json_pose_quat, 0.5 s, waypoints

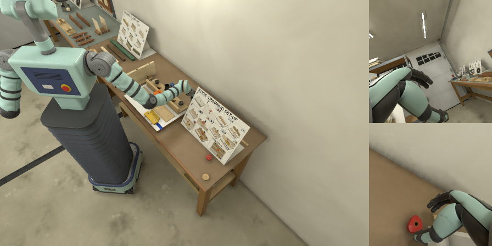R 234 -712 63, 0 0 -100, 26 -97 0, 52, tips 13 7 105, 20 71 105, 5 71 105. L 252 617 253, 78 14 -61, -46 -54 -71, 60, tips 12 -3 104, 18 -76 105, 4 -76 105. Base. Camera -822 -717 1182, 60 5 -80, 8 -100 0
{"right": {"position": [0.234, -0.712, 0.063], "rotation": [0.001, -0.991, -0.131, -0.003], "gripper": 0.052, "thumb": [0.013, 0.007, 0.105], "index": [0.020, 0.071, 0.105], "middle": [0.005, 0.071, 0.105]}, "left": {"position": [0.252, 0.617, 0.253], "rotation": [0.265, -0.802, 0.402, -0.354], "gripper": 0.060, "thumb": [0.012, -0.003, 0.104], "index": [0.018, -0.076, 0.105], "middle": [0.004, -0.076, 0.105]}, "base": [0.000, 0.000, 0.000]}

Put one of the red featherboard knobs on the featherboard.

{"right": {"position": [0.232, -0.712, 0.021], "rotation": [-0.001, -0.991, -0.131, 0.002], "index": [0.020, 0.071, 0.106], "middle": [0.005, 0.072, 0.105]}, "left": {"gripper": 0.061, "thumb": [0.013, -0.003, 0.104], "middle": [0.003, -0.077, 0.105]}}
